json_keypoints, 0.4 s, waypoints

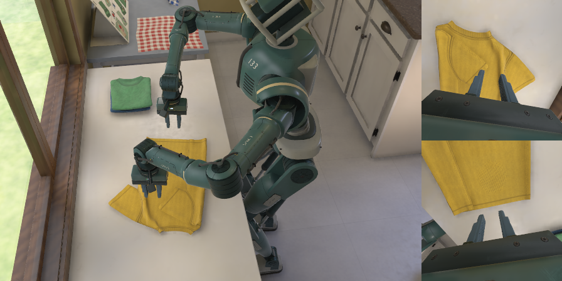R 402 -26 856, 0 -1 -100, 100 -4 0, 31. L 451 317 867, 0 1 -100, 100 -4 0, 33. Base. Camera 255 1209 2053, 0 -69 -72, -100 0 0
{"right": {"points": [402.2, -25.1, 976.4, 376.9, -25.2, 856.4, 427.8, -27.1, 856.5]}, "left": {"points": [450.9, 315.7, 986.6, 477.4, 315.6, 866.5, 424.4, 317.5, 866.6]}, "base": [0.0, 0.0, 0.000]}

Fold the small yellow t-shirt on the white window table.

{"right": {"points": [494.1, -28.8, 938.2, 469.1, -28.7, 818.1, 519.9, -30.7, 818.3]}, "left": {"points": [578.0, 279.3, 945.7, 605.6, 278.1, 825.9, 552.6, 280.0, 825.4]}, "base": [-0.1, 0.0, 0.000]}
